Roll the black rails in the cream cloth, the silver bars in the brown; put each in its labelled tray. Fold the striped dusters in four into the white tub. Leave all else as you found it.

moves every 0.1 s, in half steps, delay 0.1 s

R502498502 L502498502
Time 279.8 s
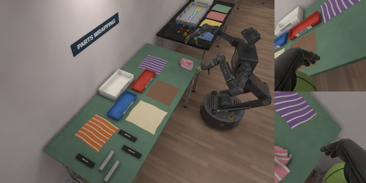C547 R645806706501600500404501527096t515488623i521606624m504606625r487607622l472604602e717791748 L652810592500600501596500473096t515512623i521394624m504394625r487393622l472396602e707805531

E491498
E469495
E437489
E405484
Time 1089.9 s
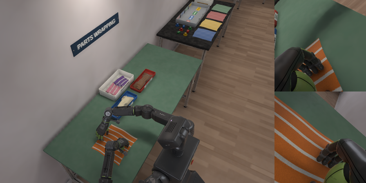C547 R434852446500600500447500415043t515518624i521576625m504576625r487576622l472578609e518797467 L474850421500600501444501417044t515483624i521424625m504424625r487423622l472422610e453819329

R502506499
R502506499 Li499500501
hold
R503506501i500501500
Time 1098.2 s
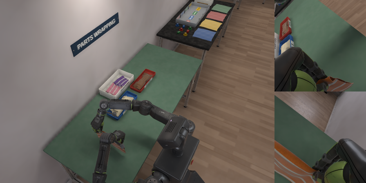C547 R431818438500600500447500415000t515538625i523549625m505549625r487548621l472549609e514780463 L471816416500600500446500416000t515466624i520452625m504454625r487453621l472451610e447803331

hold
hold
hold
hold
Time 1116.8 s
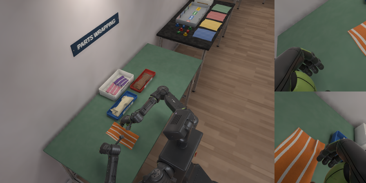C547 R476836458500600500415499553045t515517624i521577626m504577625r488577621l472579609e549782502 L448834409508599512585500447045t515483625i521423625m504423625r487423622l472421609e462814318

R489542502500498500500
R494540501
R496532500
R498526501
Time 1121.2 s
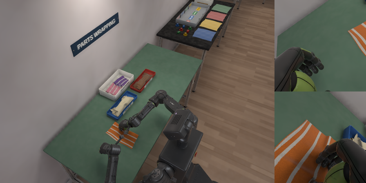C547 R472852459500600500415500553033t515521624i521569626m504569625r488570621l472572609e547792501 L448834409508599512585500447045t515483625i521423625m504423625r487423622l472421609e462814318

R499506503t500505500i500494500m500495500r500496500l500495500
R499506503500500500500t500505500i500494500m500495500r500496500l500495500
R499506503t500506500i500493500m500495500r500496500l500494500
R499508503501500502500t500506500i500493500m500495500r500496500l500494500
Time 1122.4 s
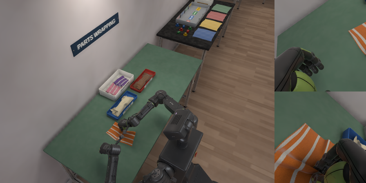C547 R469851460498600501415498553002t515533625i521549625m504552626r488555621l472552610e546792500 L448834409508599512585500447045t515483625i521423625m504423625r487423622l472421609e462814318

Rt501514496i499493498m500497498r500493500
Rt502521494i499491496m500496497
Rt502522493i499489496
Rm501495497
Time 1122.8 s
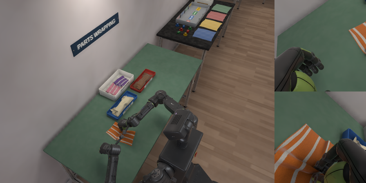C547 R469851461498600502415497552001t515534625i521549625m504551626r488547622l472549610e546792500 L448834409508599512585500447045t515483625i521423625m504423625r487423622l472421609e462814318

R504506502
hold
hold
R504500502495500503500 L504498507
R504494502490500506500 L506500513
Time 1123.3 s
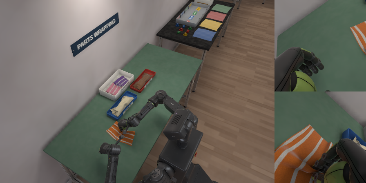C547 R469851461498600502415497552000t515535625i523549625m504551625r488547622l472549610e546792500 L448834409508599512585500447045t515483625i521423625m504423625r487423622l472421609e462814318

R505486504484500508500t502520493 L508500521
R506480506480500510500 L509500525
R507482503479500511500 L510500527501500502500
R507488503479500511500 L510502527
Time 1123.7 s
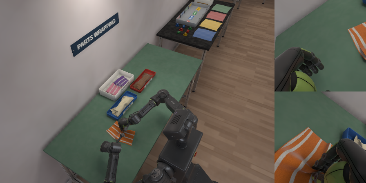C547 R469849461491599488415499553000t515536625i523549625m504551625r488547622l472549610e554794504 L449835413508599512585500447045t515483625i521423625m504423625r487423622l472421609e461815324

R504490502478500514500 L511502526498500501500
R504494502478500514500 L510502527
R505494504480500513500 L511502529
R505494504480500513500 L511502529499500503500
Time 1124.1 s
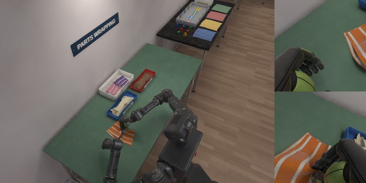C547 R469847461483595474415499553000t515536625i523549625m504551625r488547622l472549610e560796507 L451835419507599511585500447045t515483625i521423625m504423625r487423622l472421609e460816329

R504494502480500513500e535508511 L510502527
R506498501480500513500 L512502528
R504496502480500513500 L512502528498500501500
R504498502480500513500 L511504529
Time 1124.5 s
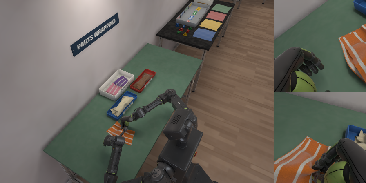C547 R470846461475588460415500553000t515536625i523549625m504551625r488547622l472549610e568799509 L453836425506599510585500447045t515483625i521423625m504423625r487423622l472421609e460817336

R504498502481500514500 L512504530
R503500501481500514500 L512502528
R503498501485500510500 L509500522498500501500
R503498498490500506500 L507500515
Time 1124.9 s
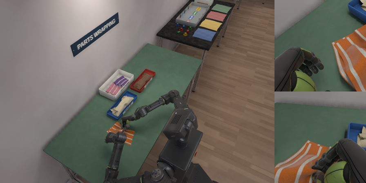C547 R470846461466578447415499553000t515536625i523549625m504551625r488547622l472549610e574803510 L455837432506599509585500447045t515483625i521423625m504423625r487423622l472421609e460818343

R502498499495500503500 L504500507
hold
L501498497
hold
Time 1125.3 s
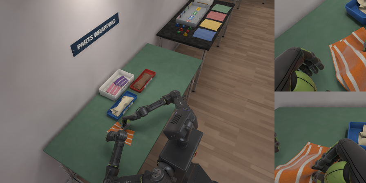C547 R470846462464574443415500553000t515536625i523549625m504551625r488547622l472549610e576804510 L456838434505599509585500447045t515483625i521423625m504423625r487423622l472421609e460818346

hold
hold
L501498497
hold
hold
L501498497
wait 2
R499496498500504500500
R496494500500508500500
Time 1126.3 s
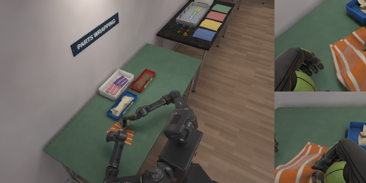C547 R470846462464574444415500553000t515536625i523549625m504551625r488547622l472549610e576804510 L456838434505599509585500447045t515483625i521423625m504423625r487423622l472421609e460818346

R492494503502510499500
R490492504502514499500
R488490503502514499500
R488490503503514498500
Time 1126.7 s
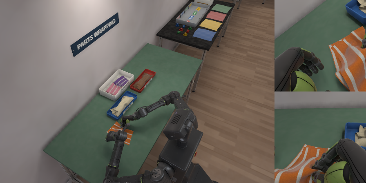C547 R468845463461575447420500560000t515536625i523549625m504551625r488547622l472549610e575805509 L456838434505599509585500447045t515483625i521423625m504423625r487423622l472421609e460818346

R490492504503512498500
R496494500502508499500
hold
hold
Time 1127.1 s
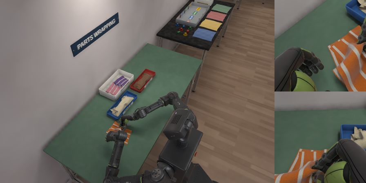C547 R466844464457577452425500566000t515536625i523549625m504551625r488547622l472549610e572806508 L455838434505599509585500447045t515483625i521423625m504423625r487423622l472421609e460818346

hold
hold
L503498505502500496500t500509500i500491500m500491500r500491500l500491500
L506498510503500493500r500490500l501493501
L510500515505500492500t500508500m500492500l501495500
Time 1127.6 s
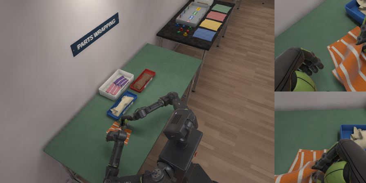C547 R466844464457577452425500566000t515536625i523549625m504551625r488547622l472549610e571806508 L456838435507599510585499447054t515487625i521418625m504419625r487418622l472415609e460819346

L510500520507500489500l501498500
L511502521508500486500
L512502519507498489500
L511504517505498490500
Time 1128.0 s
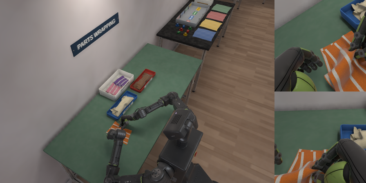C547 R466844464457577452425500566000t515536625i523549625m504551625r488547622l472549610e572806508 L458838440516598514585494447064t515493625i521414625m504413625r487413622l473411609e461820349

L511506517505500490500
L510510515504500491500
L510512515503500493500e503504508
L507516515503498493500
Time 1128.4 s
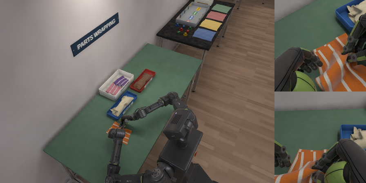C547 R466844464457577452425500566000t515536625i523549625m504551625r488547622l472549610e572806508 L461840444523596517584489447064t515493625i521414625m504413625r487413622l473411609e463822351

L506518513503498493500
L506516510504500495500
L506512506502500496500
hold
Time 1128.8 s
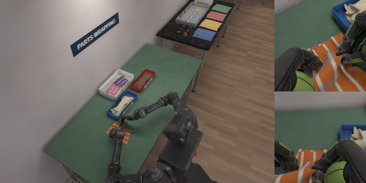C547 R466844464457577452425500566000t515536625i523549625m504551625r488547622l472549610e571806508 L462844447527594519584486447064t515493625i521414625m504413625r487413622l473411609e464824352

hold
L501498497
hold
Lt500496500i500505500m500505500r500505500l500503500
hold
L499498498i500505500m500505500r500505500l500503500
Lt500496500i500505500m500505500r500505500l499503500
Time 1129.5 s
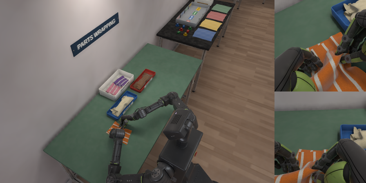C547 R466844464457577452425500566000t515536625i523549625m504551625r488547622l472549610e572806508 L462845447528594519584486448058t515490625i521418625m504417625r487416622l473414610e464825352

L497498499i500505500m500505500r500505500l500504500
L497498499501500502500t500496500i500505500m500505500r500505500
L497498499t500496500i500505500m500505500r500505500l500503500
Lt500496500i500505500m500505500r500505500l500503500
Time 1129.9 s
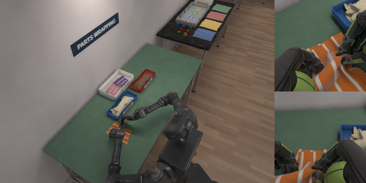C547 R466844464457577452425500566000t515536625i523549625m504551625r488547622l472549610e571806508 L461845447527594520584486448048t515487625i521423625m504423625r487422622l473418610e464824352

L499498498t500496500i500505500m500505500r500506500l500504500
L497498499t500495500i500505500m500505500r500506500
L497498499t500495500i500505500m500505500r500506500l500504500
L499498498t500495500i500505500m500505500r500506500
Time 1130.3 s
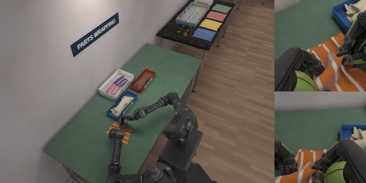C547 R466844464457577452425500566000t515536625i523549625m504551625r488547622l472549610e571806508 L461845447527594520584487448037t515482625i521429625m504429625r487429622l473422609e464824352

L499498498t500495500i500505500m500505500r500506500l500504500
L497498499501500502500t500494500i500505500m500505500r500506500l500504500
L497498499t500494500i500505500m500505500r500506500l500504500
Lt500494500i500505500m500505500r500506500l500504500
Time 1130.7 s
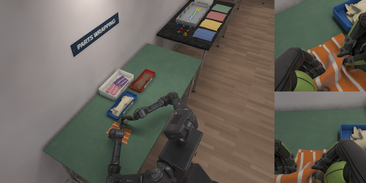C547 R466844464457577452425500566000t515536625i523549625m504551625r488547622l472549610e571806508 L460845447527594520584487447025t515476625i521435625m504435625r487436622l473427609e464824352

L499498498t500494500i500505500m500505500r500506500l500505500
L497498499t500494500i500505500m500505500r500506500l500505500
L497498499t500494500i500505500m500505500r500506500l500505500
L499498498t500494500i500505500m500505500r500506499l500506500
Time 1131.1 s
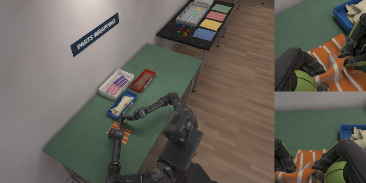C547 R466844464457577452425500566000t515536625i523549625m504551625r488547622l472549610e571806508 L459845448526594520584487447012t515469625i521441626m504441625r487443622l472432610e464824352

L499498498501500502500t500494500i500506500m500505500r500506499l500506500
Lt500494500i500506500m500505500r500506500l500506500
L499500498t500493499i500506499m500506500l500506500
Lt500491499i500507498m500506500l500506500
